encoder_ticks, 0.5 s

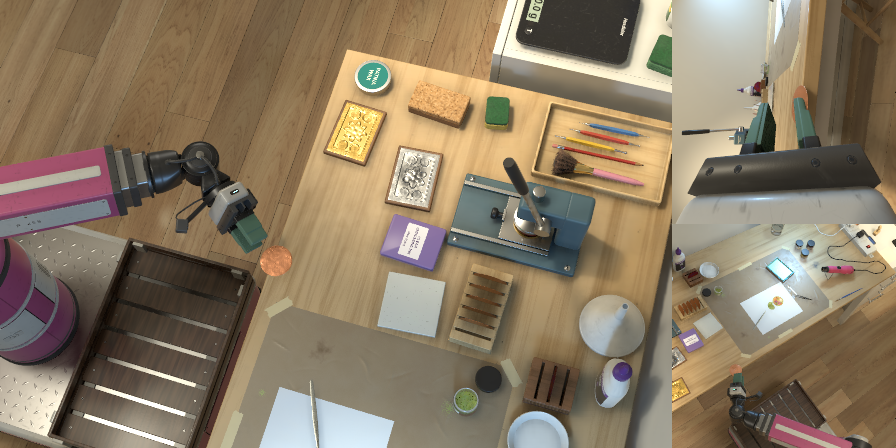R joints -33 80 10 4 -83 -69 -17, 542 185 35, 78 -60 -17, -36 -22 -90, 26. Camera 1011 -326 1685, -18 33 -93, 95 30 -8
1676,2961,10,4,1100,1260,1859,26

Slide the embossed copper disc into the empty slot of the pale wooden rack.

1664,2900,15,9,989,1213,2176,26
